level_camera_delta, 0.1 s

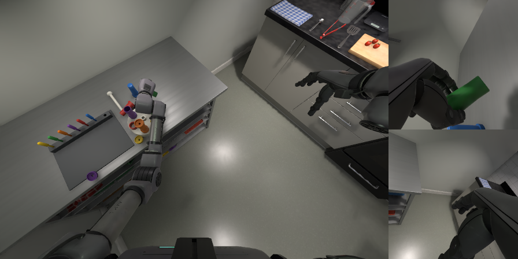R 387 388 269, 0 100 0, 0 0 100, 96, tips 15 -12 123, 26 105 124, 5 106 125, -16 106 122, -40 102 103. L -275 638 494, -51 74 45, -36 29 -89, 30, tips 15 -23 124, 22 -68 125, 5 -69 125, -12 -42 56, -27 -39 52. Base. Head 0 69. Camera 1614, 0 93 36, 100 0 0

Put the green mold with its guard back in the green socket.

R500500500 L486494485505502519485t502480495i499509498m500509497r500501500l500500500
